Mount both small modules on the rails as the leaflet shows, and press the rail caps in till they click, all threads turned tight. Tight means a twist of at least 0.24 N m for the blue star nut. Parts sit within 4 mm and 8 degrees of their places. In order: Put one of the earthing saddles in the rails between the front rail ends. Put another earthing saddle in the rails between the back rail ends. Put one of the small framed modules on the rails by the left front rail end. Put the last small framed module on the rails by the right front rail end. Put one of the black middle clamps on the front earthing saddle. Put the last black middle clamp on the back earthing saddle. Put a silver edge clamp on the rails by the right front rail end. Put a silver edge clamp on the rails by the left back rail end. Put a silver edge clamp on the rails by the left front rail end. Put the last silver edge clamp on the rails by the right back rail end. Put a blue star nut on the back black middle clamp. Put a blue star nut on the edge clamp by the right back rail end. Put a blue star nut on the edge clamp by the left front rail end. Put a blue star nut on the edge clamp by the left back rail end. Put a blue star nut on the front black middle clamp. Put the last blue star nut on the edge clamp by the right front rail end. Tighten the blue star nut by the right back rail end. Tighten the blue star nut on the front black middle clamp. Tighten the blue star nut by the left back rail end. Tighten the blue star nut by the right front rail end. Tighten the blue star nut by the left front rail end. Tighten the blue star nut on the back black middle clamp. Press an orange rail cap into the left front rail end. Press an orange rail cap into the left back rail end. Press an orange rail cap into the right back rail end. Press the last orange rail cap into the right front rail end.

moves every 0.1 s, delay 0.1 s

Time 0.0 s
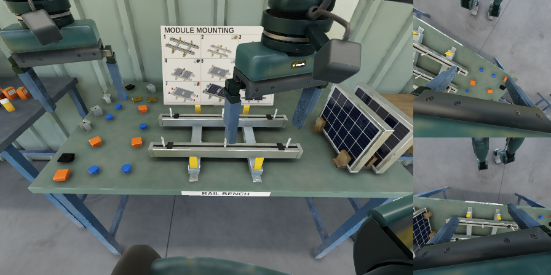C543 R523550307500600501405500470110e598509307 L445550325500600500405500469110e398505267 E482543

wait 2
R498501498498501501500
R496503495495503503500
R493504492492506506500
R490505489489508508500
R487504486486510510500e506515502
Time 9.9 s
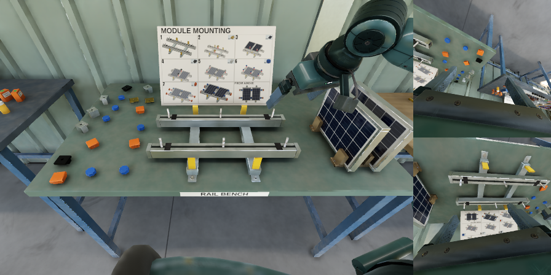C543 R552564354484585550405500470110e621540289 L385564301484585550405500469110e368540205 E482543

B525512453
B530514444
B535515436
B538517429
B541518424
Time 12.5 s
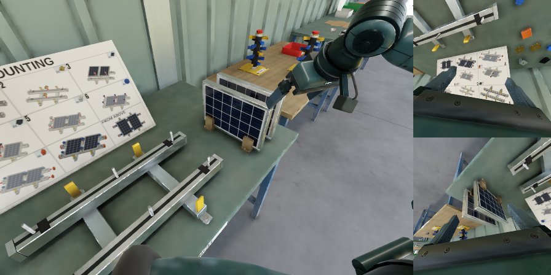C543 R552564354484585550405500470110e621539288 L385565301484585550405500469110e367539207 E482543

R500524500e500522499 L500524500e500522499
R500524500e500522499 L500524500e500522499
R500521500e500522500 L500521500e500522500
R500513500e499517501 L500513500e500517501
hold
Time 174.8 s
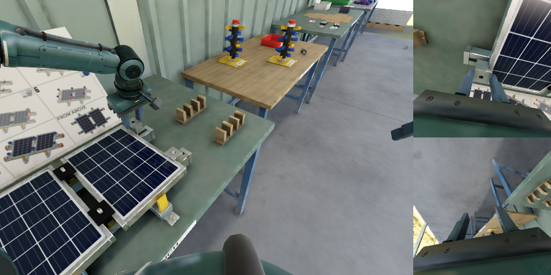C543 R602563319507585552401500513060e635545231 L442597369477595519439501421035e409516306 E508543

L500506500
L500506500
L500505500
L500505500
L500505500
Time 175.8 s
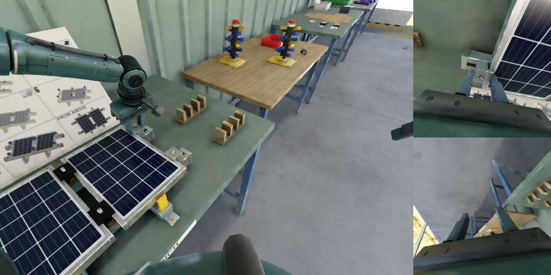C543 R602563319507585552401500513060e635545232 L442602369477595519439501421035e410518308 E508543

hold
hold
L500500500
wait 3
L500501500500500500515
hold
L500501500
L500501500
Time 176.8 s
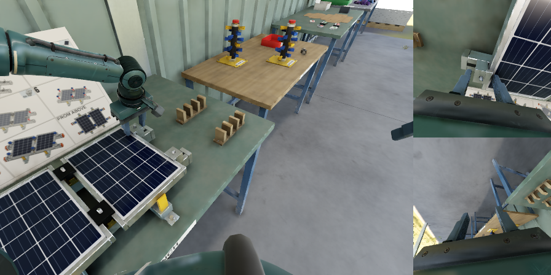C543 R602563319507585552401500513060e635545231 L442602369477595519439501421050e409518307 E508543

hold
hold
L499488498
L495476493
L481473480
L465480468
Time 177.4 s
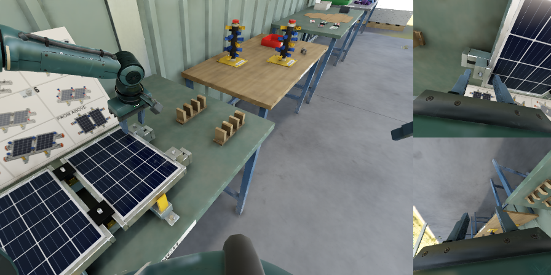C543 R602564319507585552401500513060e635545231 L441598367477595519439501421050e408516306 E508543

L454488461
L451495459e455498455
L451500458499499500500
L451502458499498500500
L450503458499498500500e455542444
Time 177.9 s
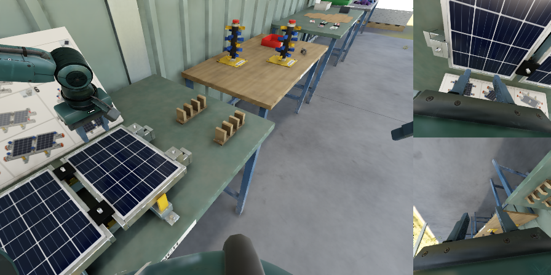C543 R602563319507585552401500513060e635545231 L419592349477595519439502421050e385514285 E508543

L449504459499498500500e459562439
L452505461499498500500
L457506463499498500500e486579446
L456506463499498501500e499574449
L450506460498497502500e507563448
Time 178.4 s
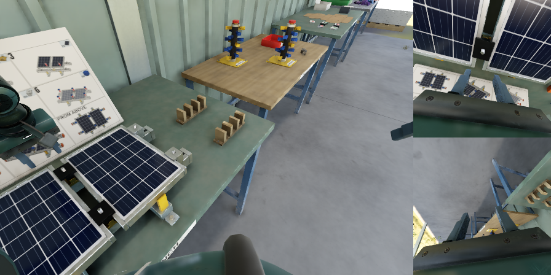C543 R602564319507585552401500513060e635545231 L395594328478596519441503419050e368547254 E508543

L448506458499496501500e513551449
L448506457
L448507458499497501500
L448507458499497501500
L448507458499497501500
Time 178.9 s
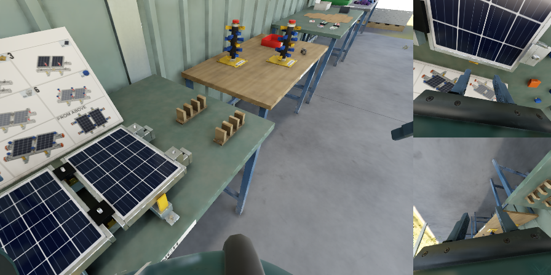C543 R602563319507585552401500513060e635545231 L370596308477596517445502417050e375572229 E508543

L448507458499497501500
L448508459499497501500e511501473
L448508458499497501500e510499476
L448508458499497501500e510504484
L449508458499497501500
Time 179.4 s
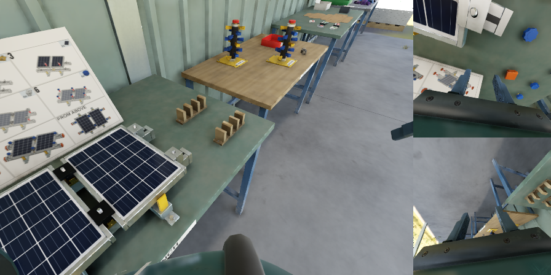C543 R602564319507585552401500513060e635545231 L343601286476596515449501414050e382577213 E508543

L450509459500497500500
L449509459500497500500
L449510459
L449510460499498501500
L451511461
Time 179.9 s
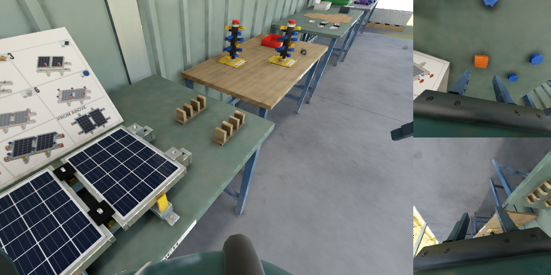C543 R602564319507585552401500513060e635545231 L317605265475596514453501412050e384576209 E508543

L452512463499498501500
L461513469
L471511479
L483507489
L493503496
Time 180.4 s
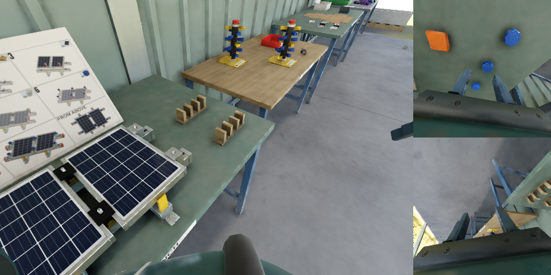C543 R602564319507585552401500513060e635545231 L296612248475596513455500411050e379571214 E508543

hold
hold
L499512499501498501500
L499524498501497501500
L498529499
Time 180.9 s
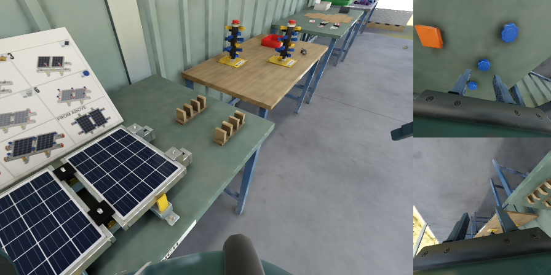C543 R602564319507585552401500513060e635545231 L294614247474596513456500410050e379571214 E508543

L498525501
L498516501
L499507500
hold
hold
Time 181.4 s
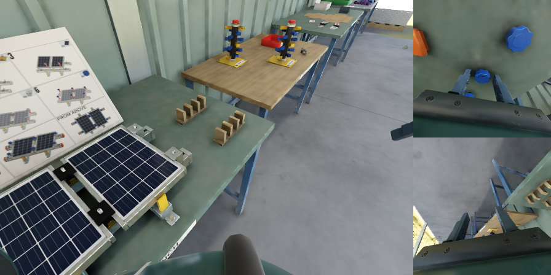C543 R602564319507585552401500513060e635545231 L293625247473595513458500409050e380575216 E508543

L500500500500500500460
L500500500500500500460
L500500500500500500460
L500500501500500500460
hold
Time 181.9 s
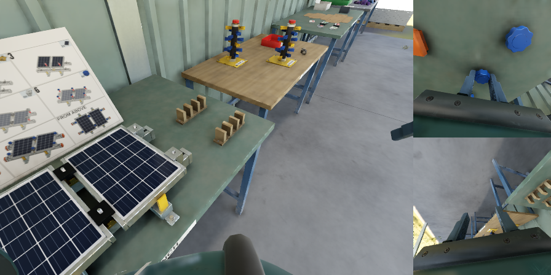C543 R602564319507585552401500513060e635545231 L293625247473595513457500409030e380575216 E508543

L500500500
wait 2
L505490507
L512480516
L522474529500501500500
L530475538499503499500
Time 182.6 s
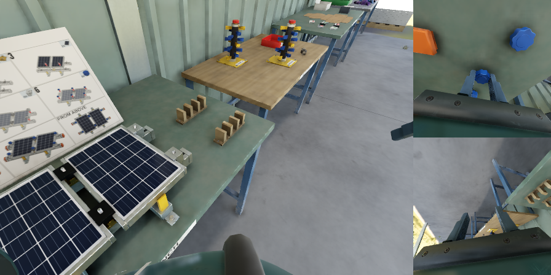C543 R602564319507585552401500513060e635545231 L296621250473595513457500410030e380575215 E508543

L536477545499508499500
L540480546499513498500
L543482545498517497500
L545484545498519497500
L548485544498522497500
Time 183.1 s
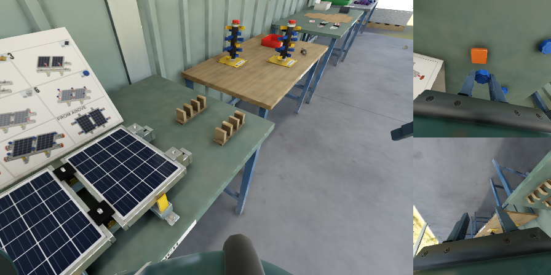C543 R602564319507585552401500513060e635545231 L314609272477596515443499418030e381576215 E508543

L549486542499523497500
L550487541499524498500
L551488540500525498500
L553488538500525498500e493494511
L554488536501525498500e492492513
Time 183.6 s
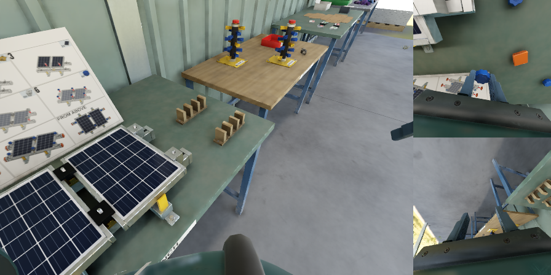C543 R602564319507585552401500513060e635545231 L340602293486597519415499447030e379576220 E508543

L555489535501525498500
L556490534502525498500
L557490532502525499500
L558491530502524499500
L559492528503522499500e490485522
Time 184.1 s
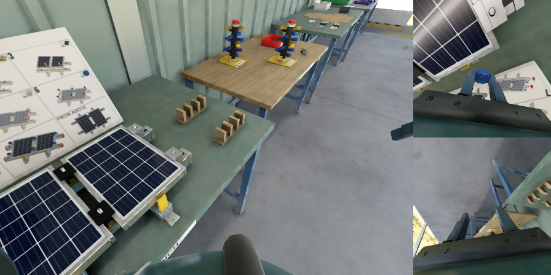C543 R602564319507585552401500513060e635545231 L369597311498597524401501489030e375572228 E508543

L559493527503520499500
L559495524503517500500
L556497522503514500500
L545501516502509499500
L530504510502505499500
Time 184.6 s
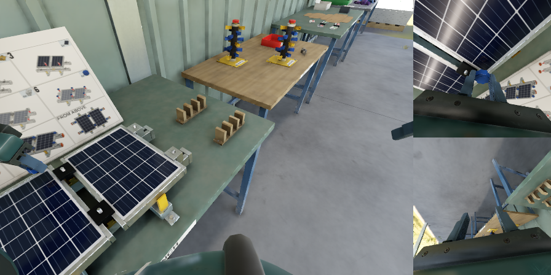C543 R602563319507585552401500513060e635545232 L399594323506596527402500522030e370562241 E508543

L515503505
L505501502
L501500501500500500500
hold
hold
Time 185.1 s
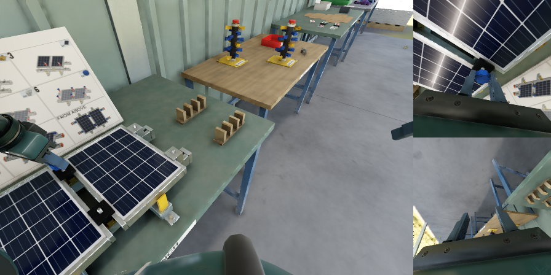C543 R602563319507585552401500513060e635545232 L407595326508595529404500526030e369558245 E508543

L499500501
L499501502
L500503502
L500506500
L500507500
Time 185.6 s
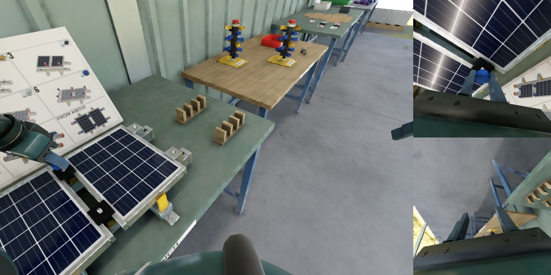C543 R602563319507585552401500513060e635545232 L407596327508596528404500526030e369558246 E508543

L500507500
hold
hold
hold
L500501501500500500500
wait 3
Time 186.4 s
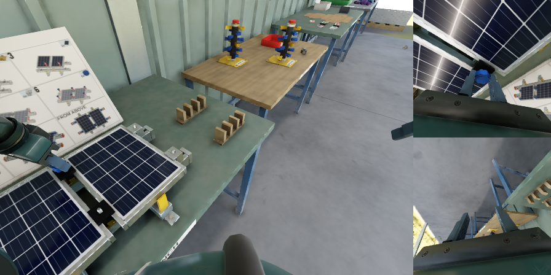C543 R602563319507585552401500513060e635545232 L407597326508596528404500527030e369558245 E508543

L500500500
hold
hold
hold
L500501501500500500514
L500502501
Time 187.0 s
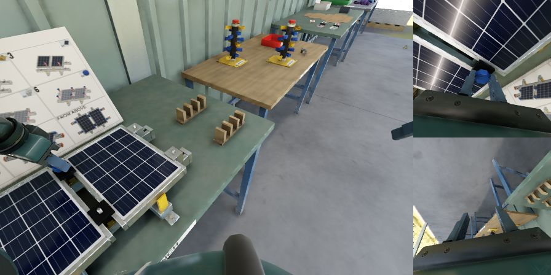C543 R602563319507585552401500513060e635545232 L407597326508596528404500526030e369558245 E508543

L500503501
hold
hold
L500500500
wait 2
L497488498
L491476493501500499506
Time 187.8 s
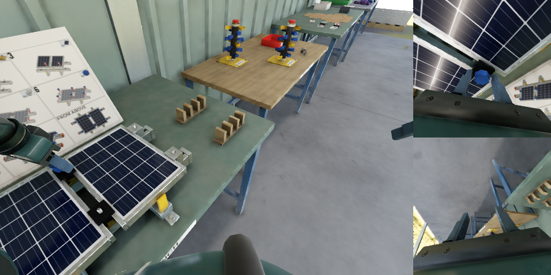C543 R602563319507585552401500513060e635545232 L407598326508596528404500526044e369558245 E508543

L475474484501501500500
L458482476500502501500
L445492471499505504500
L441501469499510508500
L440506469498515512500e509512470
